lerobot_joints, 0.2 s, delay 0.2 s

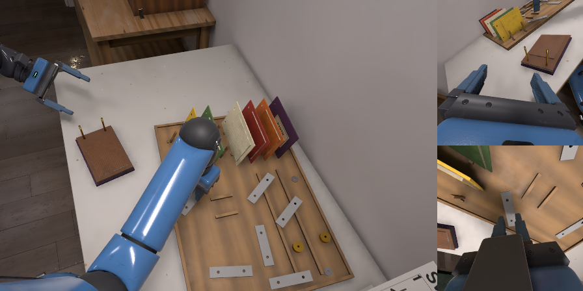R joints -2 9 94 0 -103 9, 489 -199 64, 0 0 -100, -11 -99 0, 24. L joints 27 25 48 66 -93 39, 568 231 82, 26 -89 -37, -87 -5 -50, 94. Torso joints 761. Base. Camera 166 -346 758, 55 19 -81, 46 -88 11
{"right_j1.pos": -2.4, "right_j2.pos": 8.5, "right_j3.pos": 94.4, "right_j4.pos": 0.0, "right_j5.pos": -102.8, "right_j6.pos": 8.5, "right_grip.pos": 25, "left_j1.pos": 26.6, "left_j2.pos": 24.9, "left_j3.pos": 48.5, "left_j4.pos": 66.3, "left_j5.pos": -92.9, "left_j6.pos": 38.5, "left_grip.pos": 100, "t1.pos": 761.1, "forward.pos": 0.0, "left.pos": 0.0, "turn_left.pos": 0.0}

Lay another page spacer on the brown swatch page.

{"right_j1.pos": -2.6, "right_j2.pos": 8.5, "right_j3.pos": 91.8, "right_j4.pos": 0.0, "right_j5.pos": -100.1, "right_j6.pos": 9.2, "right_grip.pos": 38, "left_j1.pos": 26.6, "left_j2.pos": 24.9, "left_j3.pos": 48.4, "left_j4.pos": 66.3, "left_j5.pos": -92.9, "left_j6.pos": 38.5, "left_grip.pos": 100, "t1.pos": 761.1, "forward.pos": -0.2, "left.pos": 0.0, "turn_left.pos": 0.0}
